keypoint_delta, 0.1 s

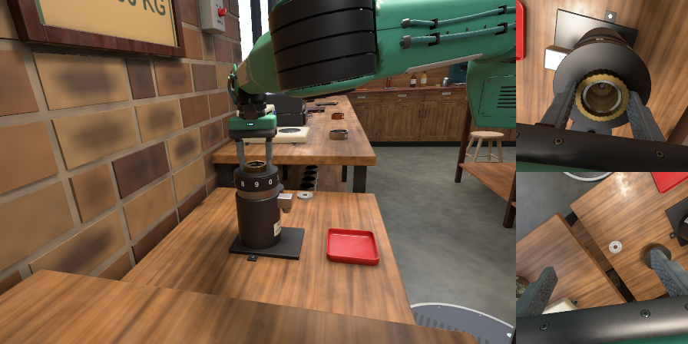R 295 -38 885, 0 100 0, -61 0 -79, 110. L -19 206 679, 0 100 0, -98 0 20, 58. Camera 429, -2 32 95, 100 6 0

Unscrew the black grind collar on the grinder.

R500500500500500499500500499 L500499498511501466489501536
